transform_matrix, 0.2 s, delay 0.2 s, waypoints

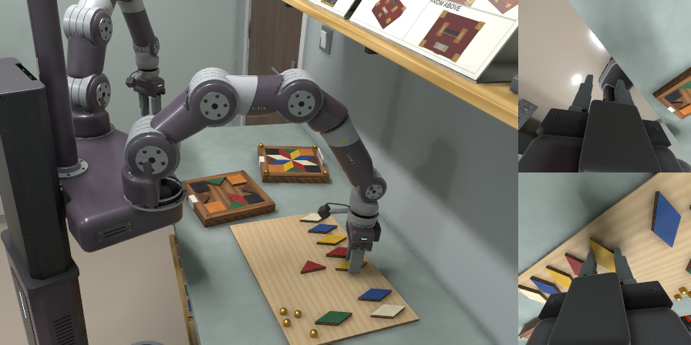R 461 -424 23, 0 0 -100, -65 -76 0, 34. L 325 369 160, 1 0 -100, 30 -95 0, 42. Base. Camera -314 -972 756, 56 67 -48, 79 -61 6
right matrix: 0.758 -0.652 0.001 0.461 -0.652 -0.758 -0.004 -0.424 0.003 0.003 -1.000 0.023; gripper: 0.034
left matrix: 0.955 0.298 0.012 0.325 0.298 -0.955 -0.001 0.369 0.011 0.005 -1.000 0.160; gripper: 0.042
base: 0.000 0.000 0.000

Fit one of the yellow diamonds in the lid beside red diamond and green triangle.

right matrix: 0.758 -0.653 0.000 0.461 -0.653 -0.758 0.001 -0.423 0.000 -0.001 -1.000 0.035; gripper: 0.030
left matrix: 0.956 0.293 0.011 0.325 0.293 -0.956 0.006 0.370 0.012 -0.003 -1.000 0.159
